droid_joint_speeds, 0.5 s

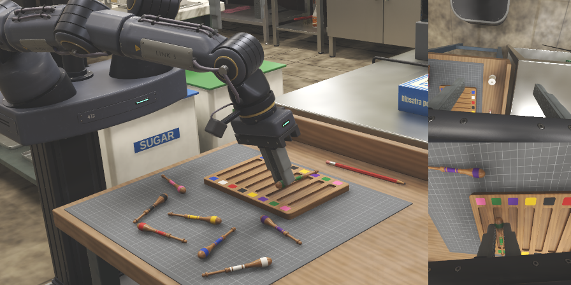R joints -7 86 27 21 -37 69 -74, 724 -13 852, 16 24 -96, -99 -1 -17, 12. L joints -14 12 0 103 -21 71 22, 405 186 1062, 0 0 -100, 0 100 0, 110. Torso joints 522. Camera 1479 -739 1318, -74 57 -35, 63 77 -8

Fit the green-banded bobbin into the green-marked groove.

[-0.02, 0.07, 0.00, -0.12, 0.00, 0.03, -0.05, 1.00, 0.00, 0.00, 0.00, 0.00, 0.00, 0.00, 0.00, 0.00, 0.000]
